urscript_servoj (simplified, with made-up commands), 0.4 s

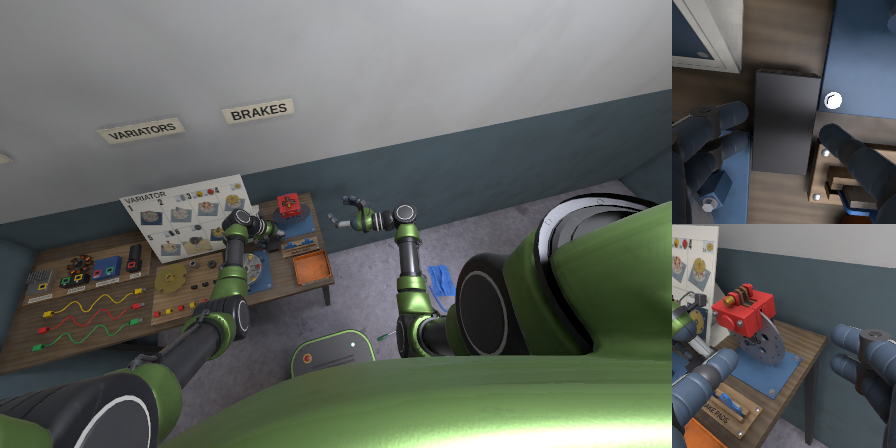R joints 18 -4 97 76 -95 14, 553 -151 238, 78 54 -31, 57 -82 0, 66, tips 0 -42 145, 12 41 146, -12 41 146. L joints -3 20 59 40 -74 82, 597 131 37, 10 2 -99, 2 -100 -2, 51, tips 0 34 145, 12 -34 146, -12 -34 146. Torso joints 813. Base. Camera 98 -18 951, 48 -13 -87, -26 -97 0
right: servoj([0.3149, -0.0735, 1.6970, 1.3330, -1.6573, 0.2364])
right: rq_move(121)
right: set_thumb([0.000, -0.042, 0.145])
right: set_index([0.012, 0.041, 0.146])
right: set_middle([-0.012, 0.041, 0.146])
left: servoj([-0.0483, 0.3447, 1.0315, 0.6989, -1.2959, 1.4290])
left: rq_move(152)
left: set_thumb([0.000, 0.034, 0.145])
left: set_index([0.012, -0.034, 0.146])
left: set_middle([-0.012, -0.034, 0.146])
set_torso([0.813])
set_base([0.000, 0.000, 0.0000])

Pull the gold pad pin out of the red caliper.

left: servoj([-0.0470, 0.2839, 1.3300, 0.6754, -1.4354, 1.6279])
left: rq_move(205)
left: set_thumb([0.000, 0.020, 0.145])
left: set_index([0.012, -0.019, 0.147])
left: set_middle([-0.012, -0.019, 0.146])
set_base([0.000, 0.000, 0.0002])
